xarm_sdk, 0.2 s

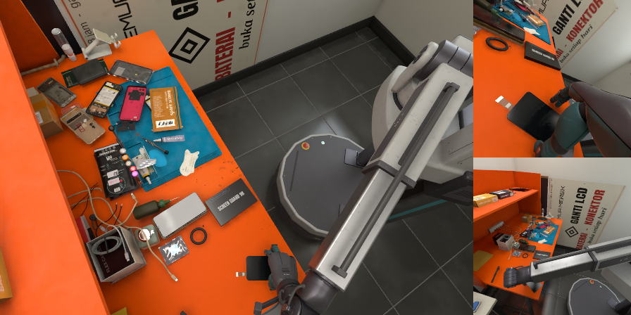R 359 579 781, 3 2 -100, 27 -96 -1, 76, tips 15 2 122, 24 93 122, 6 93 123, -9 31 78, -18 32 70. Camera 527 648 1670, 2 -41 -91, -96 -25 9
arm.set_servo_cartesian([359.4, 578.6, 780.8, -179.5, -1.8, 15.5])
arm.set_gripper_position(698)
arm.move_thumb(15.0, 1.7, 122.0)
arm.move_index(23.5, 92.9, 122.0)
arm.move_middle(5.9, 93.2, 122.9)
arm.move_ring(-8.8, 31.2, 77.9)
arm.move_little(-18.4, 32.1, 70.4)

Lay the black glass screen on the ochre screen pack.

arm.set_servo_cartesian([359.6, 579.0, 777.3, -179.5, -1.8, 15.5])
arm.set_gripper_position(700)
arm.move_thumb(14.8, 1.4, 121.8)
arm.move_index(23.5, 92.4, 121.8)
arm.move_middle(5.9, 93.0, 122.9)
arm.move_ring(-8.9, 31.1, 77.4)
arm.move_little(-17.7, 32.3, 70.8)
